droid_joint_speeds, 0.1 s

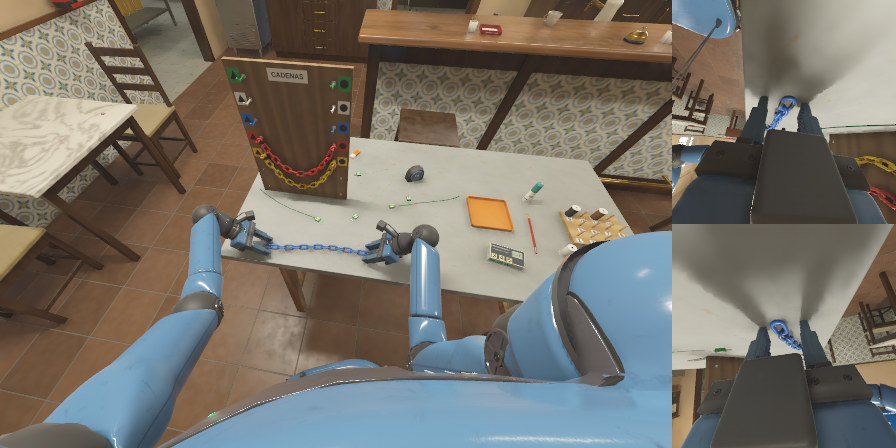R joints 21 0 101 40 -92 103, 481 -217 18, 32 56 -77, -87 50 0, 44. L joints 5 33 54 38 -98 75, 590 122 18, -13 -63 -77, 98 -20 0, 44. Torso joints 667. Base. Camera 100 -16 783, 56 -13 -82, -22 -98 0

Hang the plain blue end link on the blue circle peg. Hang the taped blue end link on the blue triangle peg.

[0.01, -0.01, 0.00, 0.01, 0.00, -0.02, 0.96, 0.00, 0.00, 0.00, 0.01, 0.01, -0.01, 0.96, 0.000, 0.000, 0.000, 0.00]
